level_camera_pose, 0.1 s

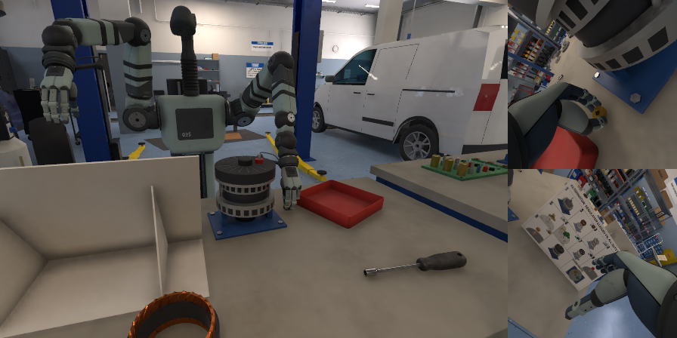R -441 84 619, 0 100 0, 32 0 -95, 81, tips 13 -10 103, 18 89 104, 3 90 105, -11 90 102. L 106 362 712, 0 100 -1, -16 1 99, 18, tips 13 -24 104, 20 -53 106, 5 -55 105, -9 -36 47. Base. Camera 384, 0 33 95, 100 -1 0
R390521405500600500532500405081t500500500i500500500m500500500r500500500 L527590428500600499484501599018t500500500i500500500m500500500r500500500 B500500500

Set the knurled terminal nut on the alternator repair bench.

L526593428499600499485501599003t500494499i499503499m500502499r500500501
